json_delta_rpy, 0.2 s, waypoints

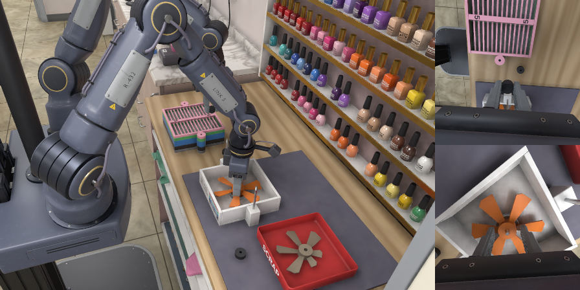R 465 -142 52, 0 0 -100, -50 -86 0, 46. L 457 73 180, 0 0 -100, 100 -1 0, 21. Base. Camera 141 -803 755, 29 74 -61, 94 -34 3

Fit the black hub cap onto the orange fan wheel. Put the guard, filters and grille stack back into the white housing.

{"right": {"position": {"x": 1.0, "y": 0.1, "z": 5.3}}, "left": {"position": {"x": 0.2, "y": -0.1, "z": -0.2}, "grip": 0.00}, "base": {"forward": 0.0, "left": -0.1, "turn_left": 0.0}}
